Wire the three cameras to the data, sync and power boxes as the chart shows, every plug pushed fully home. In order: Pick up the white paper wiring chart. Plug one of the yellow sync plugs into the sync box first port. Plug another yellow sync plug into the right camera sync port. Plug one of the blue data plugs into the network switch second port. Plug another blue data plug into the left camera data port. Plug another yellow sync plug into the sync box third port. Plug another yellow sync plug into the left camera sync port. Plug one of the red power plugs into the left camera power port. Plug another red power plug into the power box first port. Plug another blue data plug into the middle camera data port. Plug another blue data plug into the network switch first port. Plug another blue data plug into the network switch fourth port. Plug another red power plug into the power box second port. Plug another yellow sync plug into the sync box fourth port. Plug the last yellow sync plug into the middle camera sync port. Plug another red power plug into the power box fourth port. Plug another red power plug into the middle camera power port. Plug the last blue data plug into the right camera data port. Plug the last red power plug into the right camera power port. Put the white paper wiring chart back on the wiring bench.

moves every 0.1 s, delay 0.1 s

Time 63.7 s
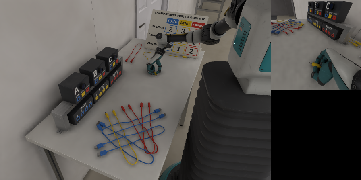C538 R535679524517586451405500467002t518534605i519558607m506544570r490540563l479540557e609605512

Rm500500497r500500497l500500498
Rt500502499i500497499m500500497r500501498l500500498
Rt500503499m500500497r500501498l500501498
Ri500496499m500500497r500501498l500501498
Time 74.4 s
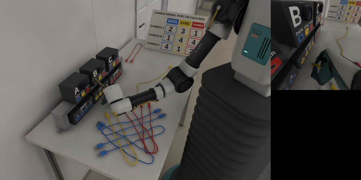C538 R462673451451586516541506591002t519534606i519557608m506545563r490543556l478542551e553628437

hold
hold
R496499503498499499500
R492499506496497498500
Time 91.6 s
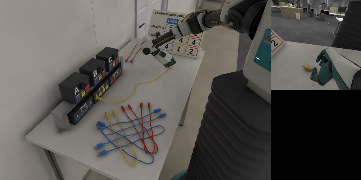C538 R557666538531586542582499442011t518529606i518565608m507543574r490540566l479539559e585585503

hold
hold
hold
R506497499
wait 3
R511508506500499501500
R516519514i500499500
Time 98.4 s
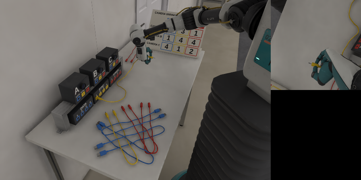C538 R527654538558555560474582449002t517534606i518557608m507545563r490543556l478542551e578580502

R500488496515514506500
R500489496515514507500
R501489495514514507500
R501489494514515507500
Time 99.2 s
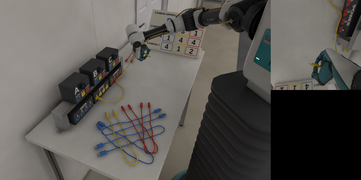C538 R522648533573545551447585502002t517534606i518557609m507545563r490543556l478542551e578581502

R503489493513515510500
R503490491512515510500
R504490492512514510500
R504490491511514511500
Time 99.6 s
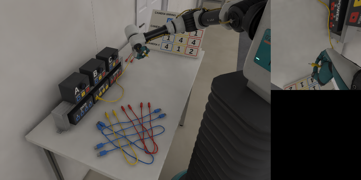C538 R520645530577546544440576524002t517534606i518557609m507545563r490543556l478542551e578583501

R504490491511514512500
R504490492511514512500
R504491491511514513500
R505492490510514513500
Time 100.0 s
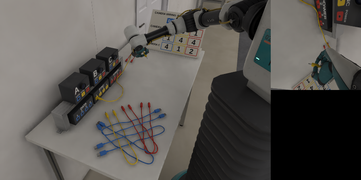C538 R518643526577552537436562546002t517534606i518557609m507545563r490543556l478542551e579583501

R505493490509514513500
R505493491509514514500
R504493491509514514500
R504493491509514515500
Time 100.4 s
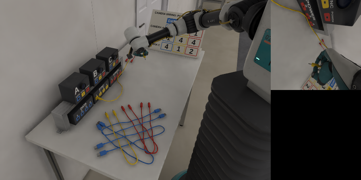C538 R517642521573561530438543565002t517534606i518557609m507545563r490543556l478542551e580584501

R504494490508514515500
R504494491508513515500
R504495491507513515500
R503496492506513516500
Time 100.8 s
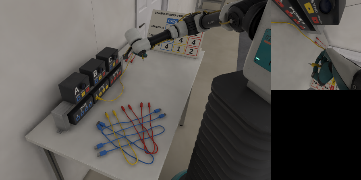C538 R515642516565572524445523580002t517534606i518557609m507545563r490543556l478542551e580587500

R503496492506512517500
R503497492505512517500
R502497492505512518500
R502497492504511518500
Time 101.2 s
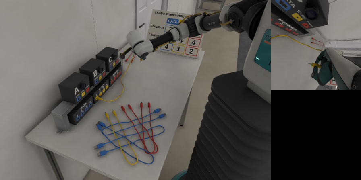C538 R513642511551584520456506590002t517534606i518557609m507545563r490543556l478542551e582589500

R501498493504511518500
R501498493504511518500
R502498495503509515500
R504497498501504509500
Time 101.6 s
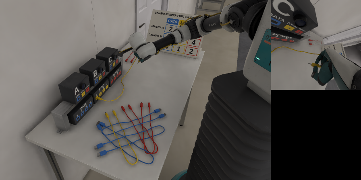C538 R510643507531593518472490596002t517534606i518557609m507545563r490543556l478542551e583592498

R505497502
hold
hold
hold
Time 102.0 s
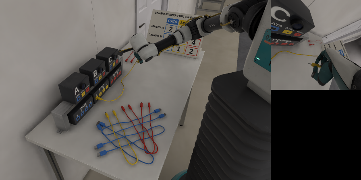C538 R509644507529594518473490596002t517534606i518557609m507545563r490543556l478542551e584592499

hold
R507496504
hold
hold
hold
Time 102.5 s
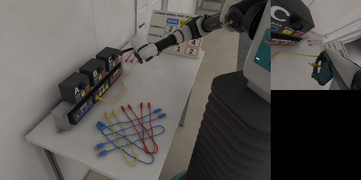C538 R510644507529594518473490596002t517534606i518557609m507545563r490543556l478542551e584591499

R504497499501504508500
R501498496502508515500
R499499493501511519500
R498499493500511519500
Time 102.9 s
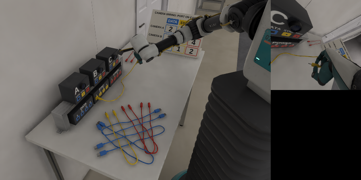C538 R508644505516597518483485597002t517534606i518557609m507545563r490543556l478542551e585593498

R497499493500511519500
R496499493500512518500
R495499493499512518500
R494500493499512518500
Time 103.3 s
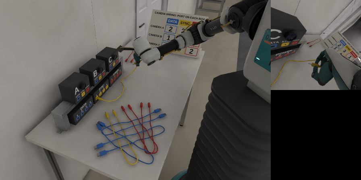C538 R504645501497599516500484599002t517534606i518557609m507545563r490543556l478542551e586600494

R492500494499512518500
R491500493498512518500
R490500493498512518500
R489500493498512518500
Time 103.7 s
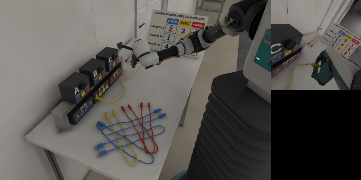C538 R498645497474595517522489597002t517534606i518557609m507545563r490543556l478542551e586608487

R488501494498512517500
R486501496499511516500
R484502499499509514500
R483503501499507511500
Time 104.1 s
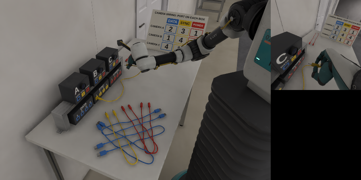C538 R491646495457588520538498592002t517534606i518557609m507545563r490543556l478542551e583615479

R482505505500504507500
R484505508
R491504507500500500500
Rt501507497i501493496
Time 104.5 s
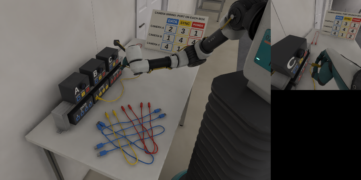C538 R484648497453586521541500591002t517534606i518557609m507545563r490543556l478542551e578617474

Rt501506498i501494497
hold
hold
hold
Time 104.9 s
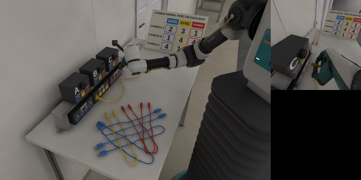C538 R483648498453586521541500591002t517534606i518557609m507545563r490543556l478542551e578617474

R498499503501503502500
R494499505501505503500
R493499505501504502500
R494499504
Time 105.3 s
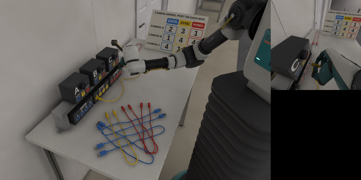C538 R481648499452585524545500589002t517534606i518557609m507545563r490543556l478542551e575617471

R497499504
R498498503
R499498503
R499498502
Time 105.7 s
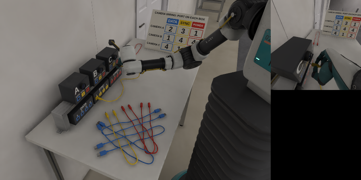C538 R479648500453585524545500589002t517534606i518557609m507545563r490543556l478542551e573617470

R499499502
R499499502
hold
hold
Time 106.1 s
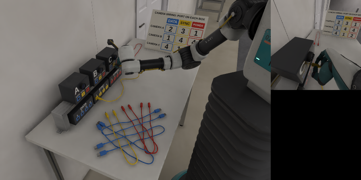C538 R477648501452585524545500589002t517534606i518557609m507545563r490543556l478542551e572617470

Rt501507497i501493496
Rt501505498i501494497
hold
Rt502508496i502491495
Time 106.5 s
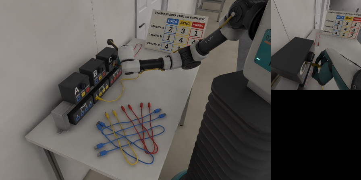C538 R477648501452585524545500589002t517534606i518557609m507545563r490543556l478542551e572617470

R501499501t503513493i503487492m500499501
R500499501t503517491i504484490
R499498502t503519489i504482488
R499498502t503521487i504481486m500500499
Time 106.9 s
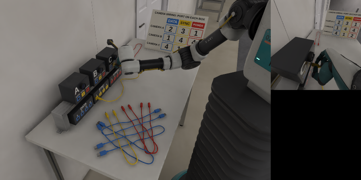C538 R477649501453585524545500589001t517535606i518556608m507544564r490543556l478542551e571617469

R498498503t504523486i505479484m500501499
R498498502
R498498502
R498498502
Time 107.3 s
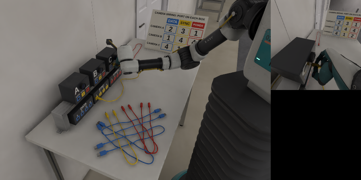C538 R476648501453585524545500589001t516535606i518556608m507545563r490543556l478542551e570617469

R497498503
R496498503
R495498503
hold
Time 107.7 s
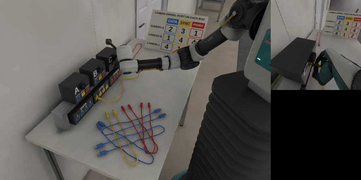C538 R475648502453585524545500589001t515535606i518556608m507545563r490543556l478542551e569617468

hold
R499498502
hold
hold
R497498502
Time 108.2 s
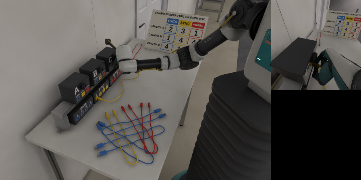C538 R474648502453585524545500589001t515535606i518557608m507545563r490543556l478542551e569617468

R496498503
hold
hold
R499498502
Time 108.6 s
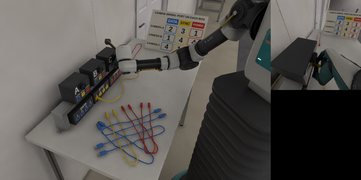C538 R474648502453585524545500589001t515535606i518557608m507545563r490543556l478542551e568617468

R502499501t504518490i504483489
R503499501t501506497i501493497
Rt500499500i500501500
Rt500497500i500503500
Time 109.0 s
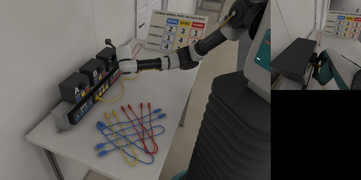C538 R474648502452584524545500589003t515534606i518557608m507545563r490543556l478542551e569617468

Rt500495500i499505500
Rt501494501i499507500m500499505r500499502l501498502
Rt502495500i499505499m500498507r500498506l500499503
Rt502500500i500502499m500498507r500499504l501498506
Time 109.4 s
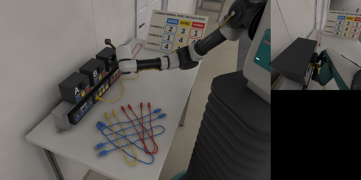C538 R474649502452585524545500589011t516528606i518564608m507544567r490542559l479541553e569617468

R504497500m500500506r500499503l500499505
R506493499t501503500m500500504r500500502l500500503
R509489497m500500503l500500502
R516484494r500500502
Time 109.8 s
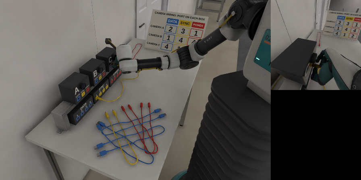C538 R475647501452585524545500589009t517530606i518564608m507543573r490541562l478540558e570616470

R523482492r500500502
R526485491r500500502l500500501
R524490491r500500502
R517495494
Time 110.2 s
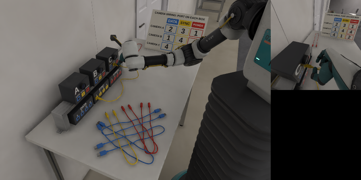C538 R484641497452584524545500589008t518531606i518564608m507543574r490541565l478540559e577615475

R510498498r500499501l501499501
hold
hold
hold
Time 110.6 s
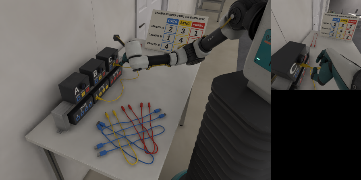C538 R485641497452585524545500589008t518531606i518564608m507543574r490540566l479539560e578615476

hold
R506498496500496499500
R508497491499492498500
R511496486499488497500
R512495484499486497500
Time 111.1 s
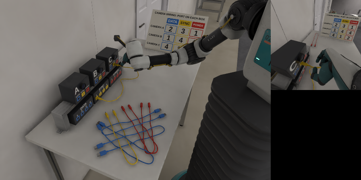C538 R487641493453586519537500593008t518531606i518564608m507543574r490540566l479539560e581614479

R514495482499484497500
R515494482499483496500
R515494482499483495500
R515494483499483495500
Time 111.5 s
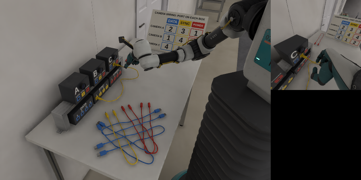C538 R492639485455589507515499599008t518531606i518564608m507543574r490540566l479539560e587610485

R514495484500484496500
R513494485500485496500
R511495487500487496500
R510494490500489497500
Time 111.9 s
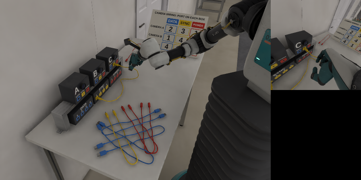C538 R495638478459591499496499600008t518531606i518564608m507543574r490540566l479539560e591605491

R508496496500493498500
hold
R504498503
hold
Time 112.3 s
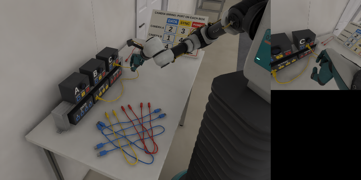C538 R497637476462592496487499599008t518531606i518564608m507543574r490540566l479539560e591601494

hold
hold
Rt500499501i499501502
Rt501493508i498509511
Rt501481517i497525517
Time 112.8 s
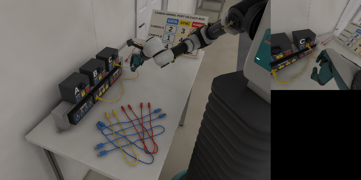C538 R497637476462592496487499599011t518529609i517567612m507543574r490540566l479539560e591602494

Rt500468516i498533513
Rt498468509i500527505
Rt498477501
Rt498488498i501507498
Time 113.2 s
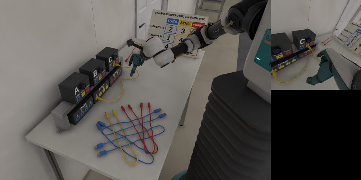C538 R497637476462592496487499599067t517491624i515603625m507543574r490540566l479539560e591602494

hold
Rt499498499
hold
Rt499510501i499495500
R506501504500504502500t500517501i500489500
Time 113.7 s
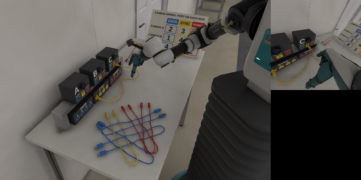C538 R497637476462592496487499599069t515489623i515601625m507543574r490540566l479539560e591602494

R508504504499508504500t500516501
R510507503499511505500t500513500i500494498
R510508502499512506500t500514500i500491499
R510509502499514506500t500514500i500487500
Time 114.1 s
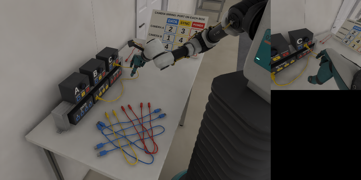C538 R499640476457590499498500600044t515508624i515589625m507543574r490540566l479539560e594610487

R509510502499514506500t500512500i500487500
R509509502499513505500t500509500i500488500
R508507502500511504500t500508500i500488500
R506504502500507502500t500501500i500495500
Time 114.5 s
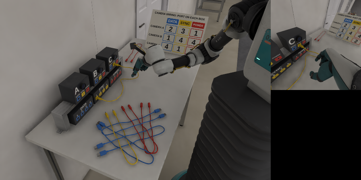C538 R501643476451587506516502599021t515522624i515573625m507543574r490540566l479539560e597618478

Rt501508498i501490498m500500499r500500499l500501499
Rt500503500i500497500m499500501r500500501
hold
Rt500505499i500495499m500501500r500501500
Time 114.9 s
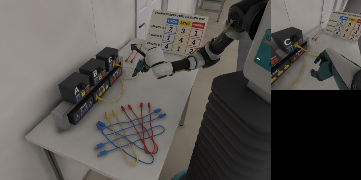C538 R502644477451587508520502598011t516528624i516565625m506543574r490540566l479539559e597619477

Rt502522493i503478493m500500497r500500497l500500498
Rt500506499i500494499m500500499r500500499l500499500
R502499502t501512497i502490497m500500498r500500498l500500498
Rt499488504i498513504m500500502r500500502l500500502
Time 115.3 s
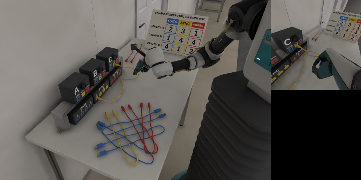C538 R502644477451587508520502598000t516539621i517554622m506543572r490540565l479539558e597619477

R502499502t499489503
Rm500500502
hold
hold
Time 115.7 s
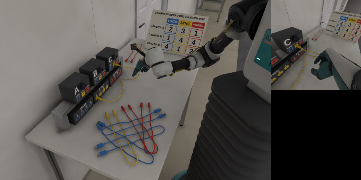C538 R501644477451587508520502598010t515529624i515565626m506543574r490540566l479539560e597619477

B501502500
B506507498
B512515496
B519523494
